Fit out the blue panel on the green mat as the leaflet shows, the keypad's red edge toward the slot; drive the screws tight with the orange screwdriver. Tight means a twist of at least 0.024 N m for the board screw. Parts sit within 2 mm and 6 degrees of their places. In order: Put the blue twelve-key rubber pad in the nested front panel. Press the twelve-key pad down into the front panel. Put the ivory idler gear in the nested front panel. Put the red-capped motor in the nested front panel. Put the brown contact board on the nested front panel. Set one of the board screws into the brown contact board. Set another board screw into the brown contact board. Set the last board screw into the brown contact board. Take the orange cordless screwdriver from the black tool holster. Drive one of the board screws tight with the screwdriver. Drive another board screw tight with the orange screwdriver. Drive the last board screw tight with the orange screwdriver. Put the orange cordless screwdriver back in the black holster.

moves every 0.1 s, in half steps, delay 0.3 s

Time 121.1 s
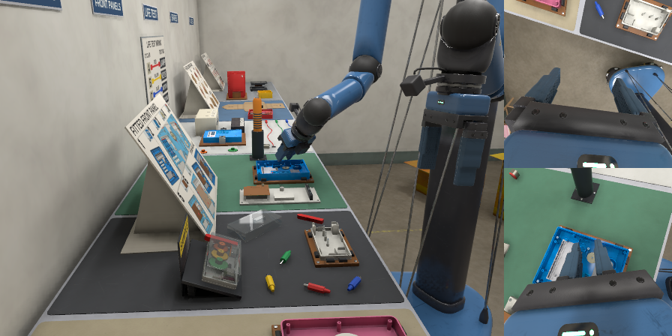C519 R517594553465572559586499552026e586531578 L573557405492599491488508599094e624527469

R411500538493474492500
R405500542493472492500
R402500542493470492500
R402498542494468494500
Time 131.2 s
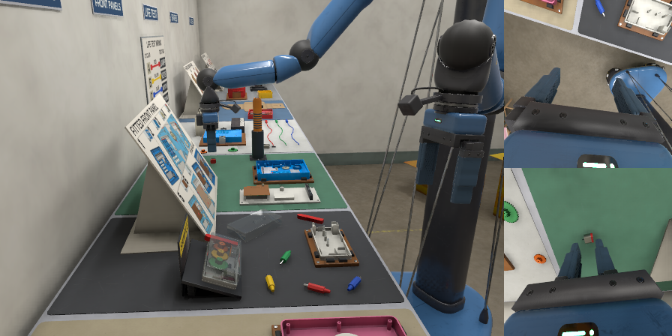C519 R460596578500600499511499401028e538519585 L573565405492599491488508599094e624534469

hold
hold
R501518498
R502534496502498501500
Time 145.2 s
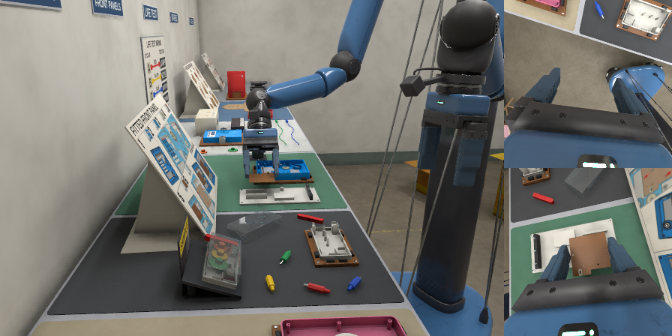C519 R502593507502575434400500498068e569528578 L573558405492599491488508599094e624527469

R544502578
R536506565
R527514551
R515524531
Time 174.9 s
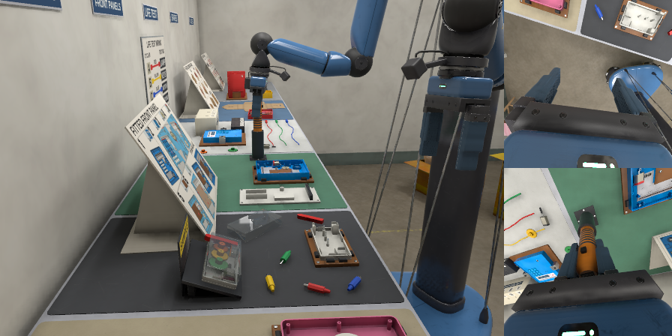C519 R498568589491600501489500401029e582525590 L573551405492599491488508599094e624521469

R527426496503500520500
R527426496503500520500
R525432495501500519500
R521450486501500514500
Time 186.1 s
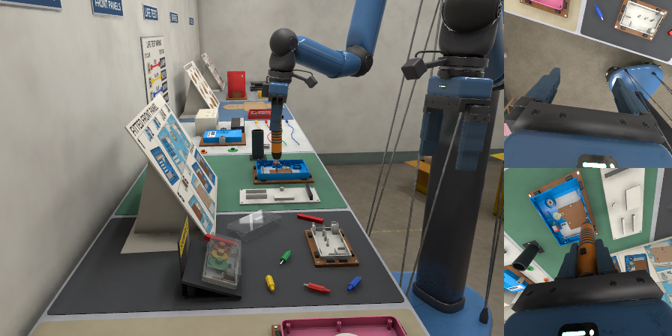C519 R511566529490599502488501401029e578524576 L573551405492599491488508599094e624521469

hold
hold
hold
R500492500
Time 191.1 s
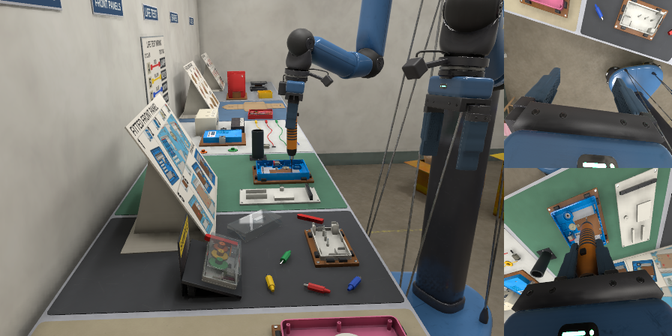C519 R523566537489599501488500401029e589526585 L573551405492599491488508599094e624521469

R500502500
R499506502
hold
hold
hold
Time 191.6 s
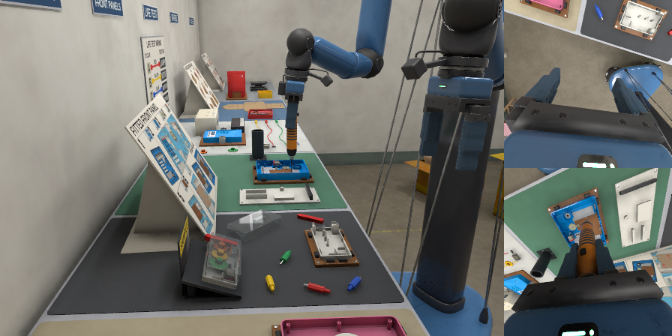C519 R522566537489599501488500401029e589526585 L573551405492599491488508599094e624521469

hold
hold
R500484500
R499464502
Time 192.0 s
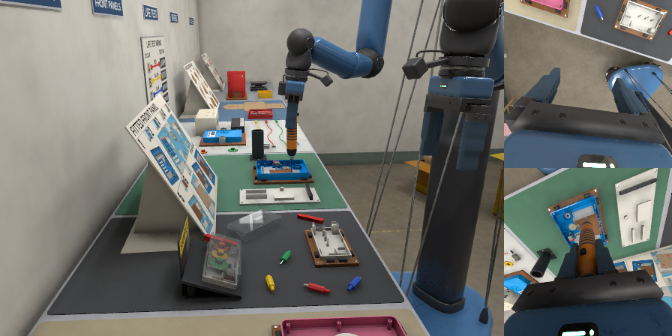C519 R522566537489599501488500401029e589526585 L573551405492599491488508599094e624521469

R495452513501500503500
R492452527500500504500
R486458547501500507500
R481466565501500510500
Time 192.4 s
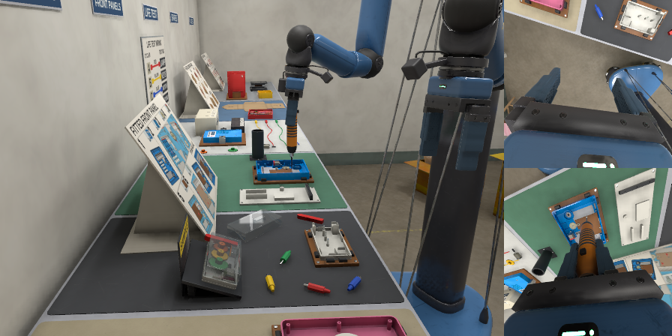C519 R522563537489599501488500401029e589526585 L573551405492599491488508599094e624521469

R478470579501500510500
R474468586502500513500
R470466589502502513500
R472466589502502513500
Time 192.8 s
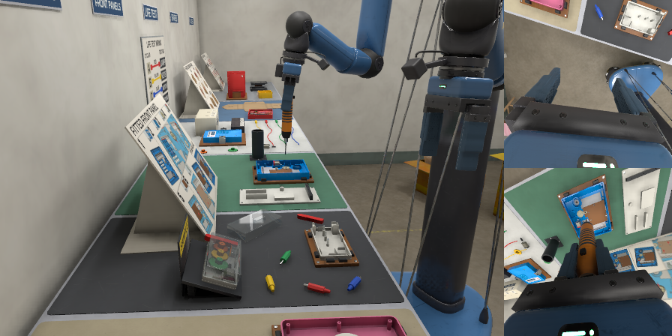C519 R519554547484599501488499401029e590526587 L573551405492599491488508599094e624521469

R473466588504500514500
R475468584504500514500
R478470574503500511500
R479476564501500510500
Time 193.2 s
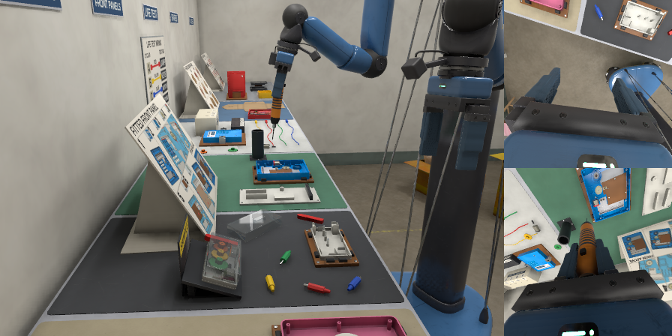C519 R513547566475597502488499401029e594526590 L573551405492599491488508599094e624521469

R480486550
R483500536502500501500
R482520520501500494500
R482538508499500488500
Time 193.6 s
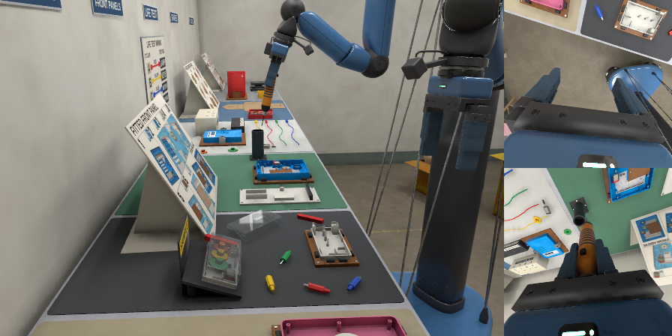C519 R508541582467594503488499401029e595526590 L573551405492599491488508599094e624521469

R479552505497500485500
R478560504499500481500
R476560503499500481500
R478554502498500483500
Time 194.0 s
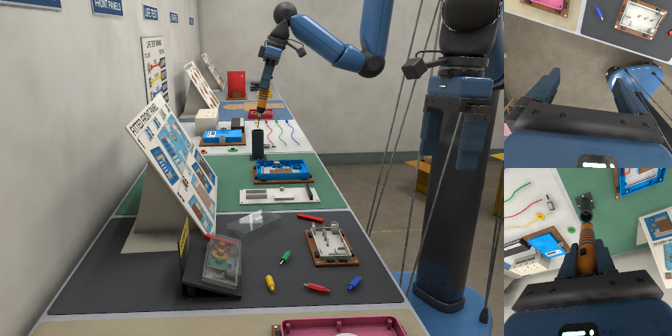C519 R504545588471596503488500401029e592526590 L573551405492599491488508599094e624521469

R486542501498500487500
R493530501
R500524500499500497500
R502522501
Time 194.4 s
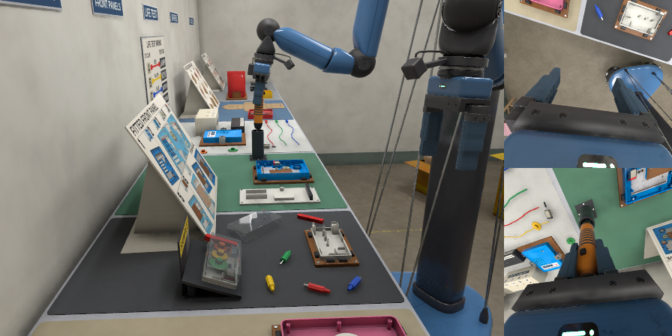C519 R499559589485599502488500401029e584526590 L573551405492599491488508599094e624521469

R500518500
R500514500
R500512500
R502510501
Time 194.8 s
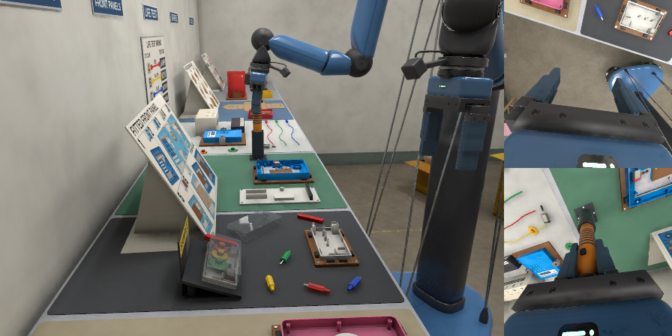C519 R498566589489599501488500401029e582526590 L573551405492599491488508599094e624521469

R503506499
hold
hold
hold
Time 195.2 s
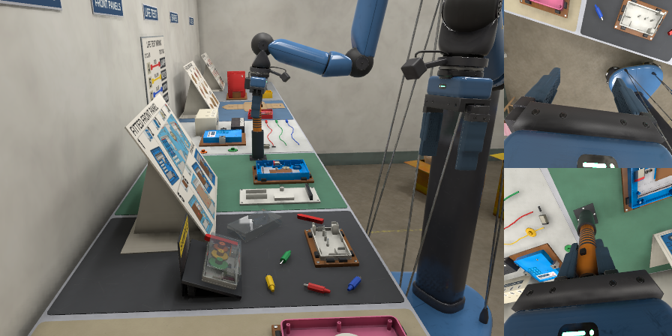C519 R498569589489599501488500401029e583526590 L573551405492599491488508599094e624521469

R500498500500500500517
hold
hold
hold
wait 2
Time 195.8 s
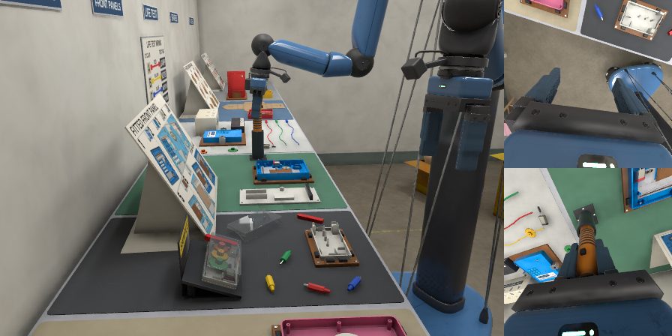C519 R498569588489599501488500401029e583526590 L573551405492599491488508599094e624521469

R504500500
R517496498
R533490497501500503500
R543482496501500507500
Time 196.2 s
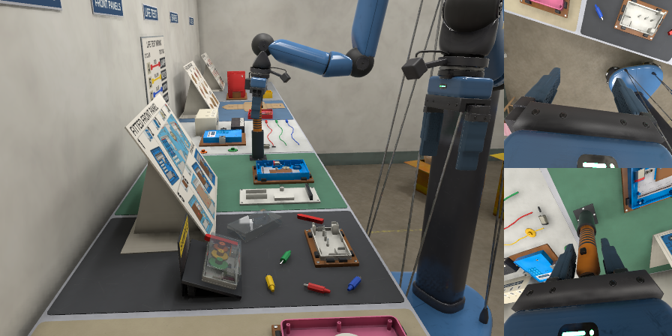C519 R498569588488599501488500401046e583526590 L573551405492599491488508599094e624521469

R551478494502500513500
R554472493503500524500
R553468495503500533500
R549466494503500536500
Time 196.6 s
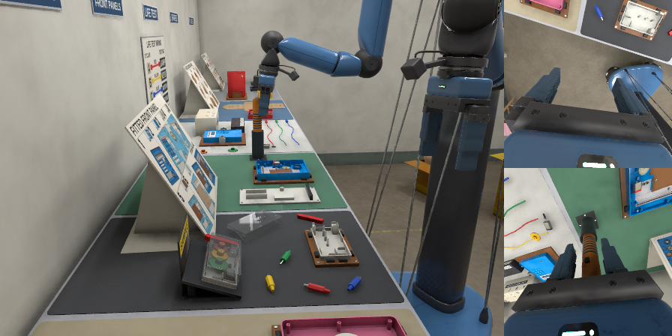C519 R505566588485599502488500401046e590526590 L573551405492599491488508599094e624521469

R543466496504500534500
R534472496504500527500
R524480497503500520500
R512490499501500512500
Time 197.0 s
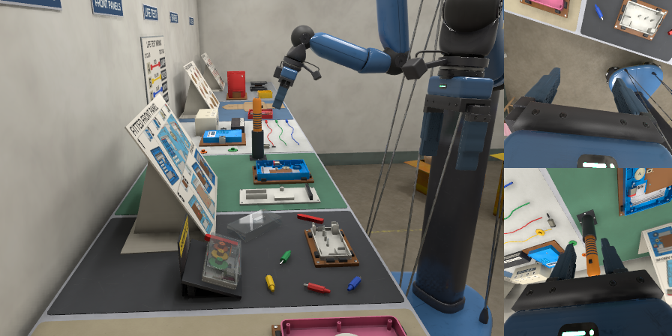C519 R517559586462592504488500401046e613525592 L573551405492599491488508599094e624521469

R503498499500500504500
R500500500
hold
hold
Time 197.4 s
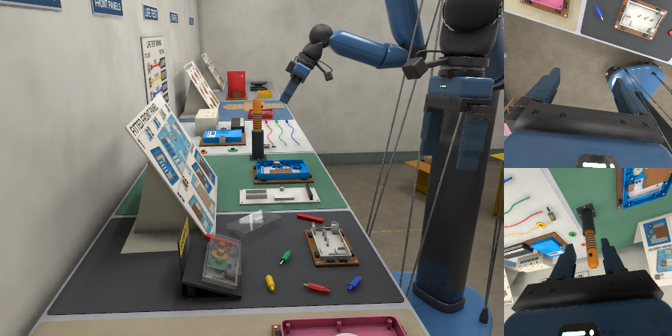C519 R521555586450586506488500401046e627520595 L573551405492599491488508599094e624521469

hold
hold
hold
hold
hold
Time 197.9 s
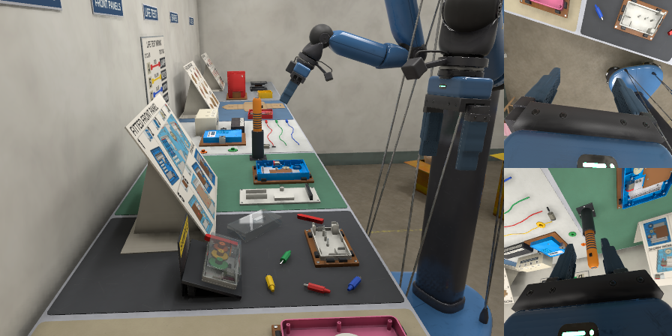C519 R521556586450586506488500401046e628520596 L573551405492599491488508599094e624521469

hold
hold
hold
hold
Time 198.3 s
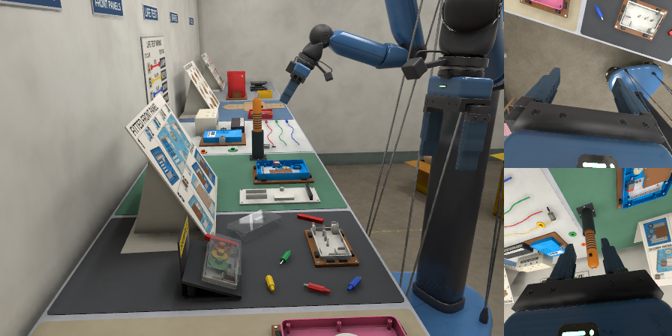C519 R521556586450586506488500401046e628520596 L573551405492599491488508599094e624521469

hold
hold
hold
hold
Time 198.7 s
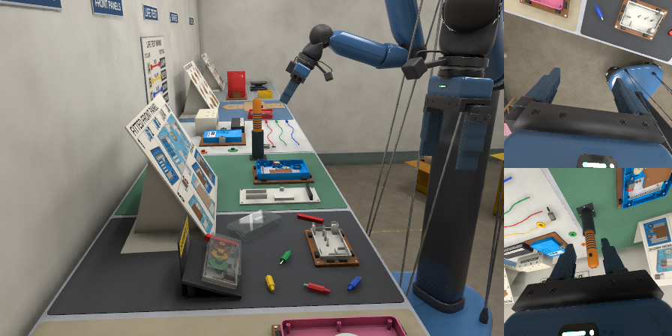C519 R521556586450586506488500401046e628520596 L573551405492599491488508599094e624521469

done
